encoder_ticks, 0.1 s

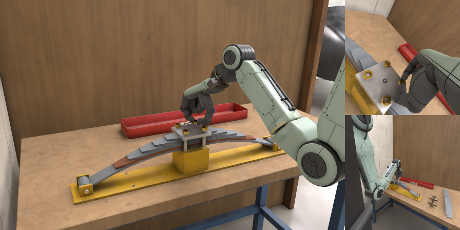R joints 23 5 123 8 -90 -10, 545 -142 140, 3 0 -100, 98 -18 3, 3, tips 22 39 128, 24 70 131, 8 53 79, -14 49 71. Torso joints 734. Base. Camera 85 653 516, 53 -77 -35, -82 -57 0
2305,2100,3453,2136,1021,1939,3,22,39,128,24,70,131,8,53,79,-14,49,71,734,0,0,2048

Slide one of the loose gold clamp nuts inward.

2305,2100,3452,2136,1021,1939,0,23,47,125,26,61,127,8,53,78,-14,50,68,734,0,0,2048
